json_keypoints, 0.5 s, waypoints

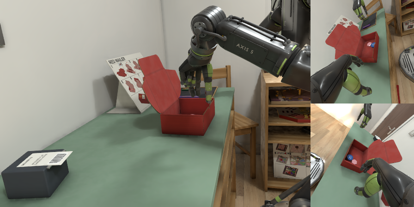R 421 -155 967, 0 0 -100, 30 96 0, 54, tips 15 12 125, 23 81 125, 6 82 126, -10 41 66, -21 39 60. L 378 296 953, -1 -1 -100, -50 87 0, 77, tips 14 -1 124, 24 -93 126, 7 -93 125, -10 -41 66, -21 -39 60. Base. Camera 293 1042 1132, 28 -93 -25, -96 -27 -10
{"right": {"points": [420.1, -154.9, 1086.8, 409.6, -191.0, 967.0, 431.5, -119.9, 966.7], "thumb": [15.0, 12.3, 124.6], "index": [23.4, 81.5, 125.3], "middle": [6.0, 81.9, 125.5], "ring": [-9.9, 40.6, 65.7], "little": [-21.4, 39.2, 59.6]}, "left": {"points": [380.0, 296.4, 1073.3, 353.9, 337.9, 953.5, 402.6, 253.7, 953.2], "thumb": [14.5, -0.6, 124.4], "index": [23.7, -92.8, 125.8], "middle": [6.6, -93.0, 125.1], "ring": [-9.6, -40.7, 65.9], "little": [-21.2, -39.2, 59.6]}, "base": [0.0, 0.0, 0.000]}

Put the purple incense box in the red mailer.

{"right": {"points": [459.8, -266.2, 1009.1, 455.0, -303.8, 889.3, 464.9, -229.9, 889.0], "thumb": [15.4, 12.4, 124.3], "index": [23.3, 81.6, 125.4], "middle": [6.0, 82.0, 125.2], "ring": [-9.9, 40.6, 65.8], "little": [-21.4, 39.1, 59.9]}, "left": {"points": [380.2, 296.4, 1073.3, 354.2, 337.9, 953.4, 402.8, 253.9, 953.1], "thumb": [15.1, 0.2, 124.5], "index": [24.0, -93.1, 125.6], "ring": [-9.6, -40.7, 65.2], "little": [-20.9, -39.2, 59.7]}}
